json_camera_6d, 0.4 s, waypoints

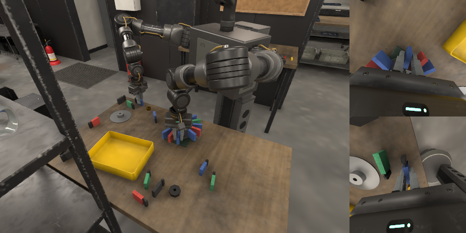R -213 -94 1143, 1 80 60, 60 -48 64, 11. L 16 92 833, 1 80 60, -99 -6 9, 19. Base. Camera 641, -1 -80 -60
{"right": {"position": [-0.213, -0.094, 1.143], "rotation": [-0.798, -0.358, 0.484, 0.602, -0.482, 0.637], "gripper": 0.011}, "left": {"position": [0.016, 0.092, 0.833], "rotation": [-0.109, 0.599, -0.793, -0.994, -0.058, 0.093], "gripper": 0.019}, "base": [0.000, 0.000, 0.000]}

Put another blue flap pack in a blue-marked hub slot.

{"right": {"position": [-0.203, -0.148, 1.092], "rotation": [-0.861, -0.299, 0.410, 0.508, -0.517, 0.689], "gripper": 0.000}, "left": {"position": [0.013, 0.060, 0.803], "rotation": [-0.057, 0.602, -0.797, -0.998, -0.025, 0.052], "gripper": 0.019}, "base": [0.000, 0.000, 0.000]}
